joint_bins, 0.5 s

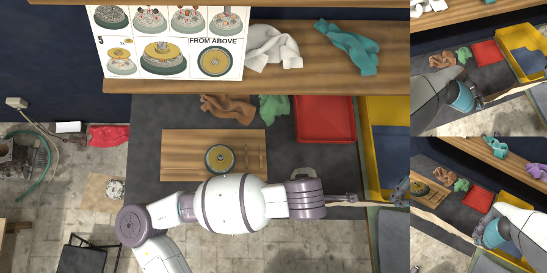R joints 99 54 -54 120 82 -97 53, 606 -174 326, -34 8 -94, 93 19 -32, 0, tips 19 51 153, 32 61 155, 6 65 156. L joints 96 48 -51 127 84 -100 95, 557 82 329, -37 -43 -83, -86 -17 47, 0, tips 22 -48 154, 31 -63 155, 6 -60 153. Torso joints 452. Base. Camera 458 383 1209, 25 5 -97, 19 -98 0

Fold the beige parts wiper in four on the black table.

128 136 129 141 154 112 142 0 128 128 128 128 128 128 128 128 128 132 132 119 132 173 132 151 0 128 128 128 128 128 128 128 128 128 129 128 128 128
